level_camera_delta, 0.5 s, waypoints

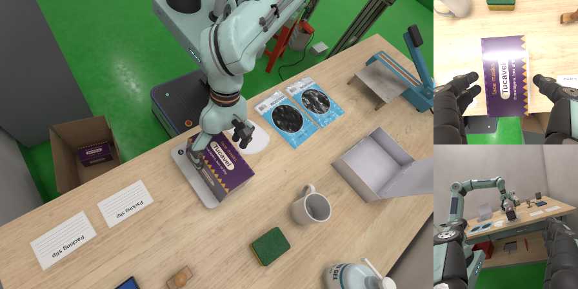R -355 389 764, 69 7 -72, -68 40 -61, 152, tips 0 -92 177, 15 90 178, -15 90 178. L 108 534 267, 14 97 -19, -81 0 -59, 110, tips 0 67 177, 15 -65 178, -15 -64 178. Camera 1576, 16 87 46, 98 -18 0

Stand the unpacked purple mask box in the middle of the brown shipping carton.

R500500500 L503519496500500500492t500497500i500503500m500501500
